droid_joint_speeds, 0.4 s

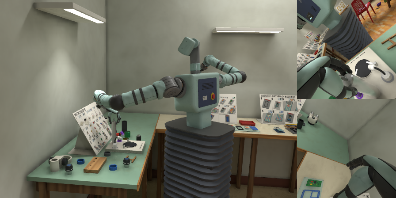R joints -49 82 81 119 128 -93 37, 303 -477 425, 0 0 -100, 100 6 0, 81, tips 13 -10 103, 18 89 104, 3 90 105. L joints 50 59 -40 77 153 -129 -61, 443 317 175, 0 0 -100, 67 74 0, 29, tips 10 -17 105, 23 -58 105, 7 -60 106. Torso joints 278. Base. Camera -828 1377 631, 66 -73 -17, -74 -67 2

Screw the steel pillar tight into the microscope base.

[0.00, 0.00, 0.02, 0.00, 0.01, -0.01, 0.01, 0.00, 0.000, 0.000, 0.000, 0.000, 0.000, 0.000, 0.000, 0.000, 0.000, -0.54, 0.22, 0.49, 0.46, -0.62, 1.15, 0.60, 0.49, 0.006, 0.016, 0.000, -0.006, -0.017, 0.000, -0.004, -0.011, 0.000, -0.003, 0.000, 0.000, 0.000]
